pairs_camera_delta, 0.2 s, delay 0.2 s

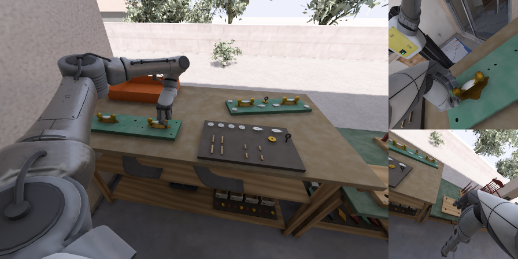R 613 125 206, 0 78 63, 49 -54 68, 104, tips 9 -10 133, 25 112 135, 7 113 135, -11 113 131. L -134 -44 725, 0 78 63, 19 -61 77, 25, tips 15 -30 134, 26 -71 135, 7 -71 135, -11 -44 70. Base. Head 29 39. Camera 482, 0 -78 -63

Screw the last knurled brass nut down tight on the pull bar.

R: position x=+0 y=+0 z=+0 | L: position x=-2 y=-1 z=-1 rotation rx=-0.1 ry=-12.2 rz=-10.3 grip=-1 thumb thumb_x=+0 thumb_y=+0 thumb_z=+1 index index_x=-1 index_y=+1 index_z=+0 middle middle_x=+0 middle_y=+1 middle_z=+0 ring ring_x=+0 ring_y=+0 ring_z=+0 | base forward=+0 left=+0 turn_left=+0.0 | head pan=-0.2 tilt=+0.0
